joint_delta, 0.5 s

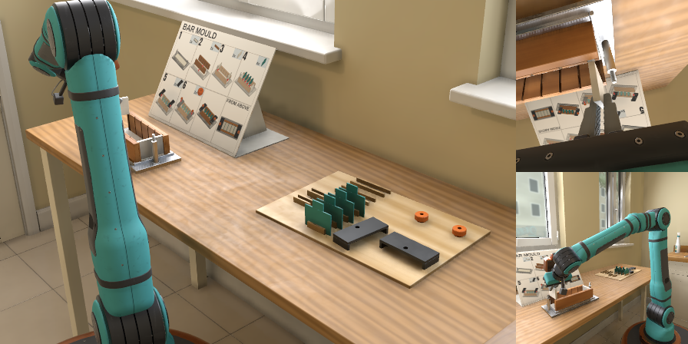R joints -87 4 110 -51 67 101, 259 626 897, 72 8 -69, -12 99 0, 7. Camera -245 -1209 1561, 41 80 -43, 88 -47 -3

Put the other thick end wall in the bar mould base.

R492503512471503527493
